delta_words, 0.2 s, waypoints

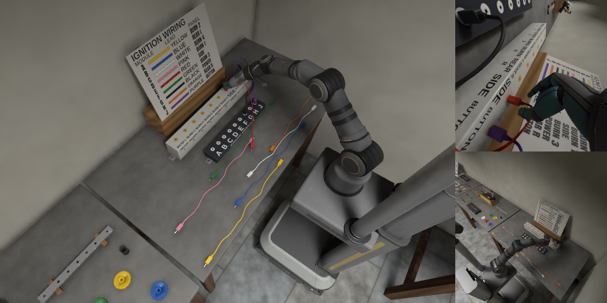R 6 892 906, -46 69 56, -78 -1 -63, 16, tips 13 19 104, 13 59 105, 5 37 62. Base. Camera 1873, 1 85 52, 100 -1 0

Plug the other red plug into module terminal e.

R right 13 up 25 near 16 open 1t500500500i500500500m500500500 B500500500
